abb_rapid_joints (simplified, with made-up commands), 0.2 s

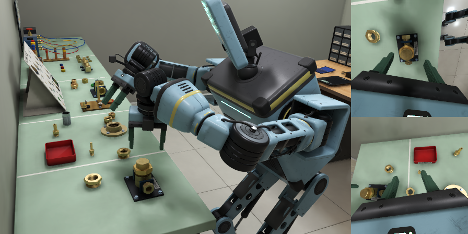R joints 128 49 -68 118 -113 91 60, 568 -206 205, 67 7 -74, 9 -100 -1, 59. L joints 129 17 -74 85 -83 101 -44, 532 35 152, 1 -13 -99, -91 41 -7, 80. Torso joints 327. Base. Camera 898 894 655, -43 -81 -40, -88 47 2
T_ROB_R: MoveAbsJ [127.6,48.6,-68.3,117.7,-112.8,90.8,59.9], v10, fine, tool0;
T_ROB_R: g_MoveTo 59.5;
T_ROB_L: MoveAbsJ [129.5,17.3,-73.9,85.1,-82.7,101.4,-44.4], v10, fine, tool0;
T_ROB_L: g_MoveTo 80.0;
Set_torso [327.1];
Set_base [0.0,0.0,0.0];

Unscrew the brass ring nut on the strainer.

T_ROB_R: MoveAbsJ [128.0,48.4,-68.1,117.6,-112.4,91.1,59.8], v10, fine, tool0;
T_ROB_L: MoveAbsJ [133.3,12.9,-81.2,78.6,-81.6,101.6,-49.0], v150, fine, tool0;
Set_torso [323.9];
Set_base [-0.2,0.1,0.0];
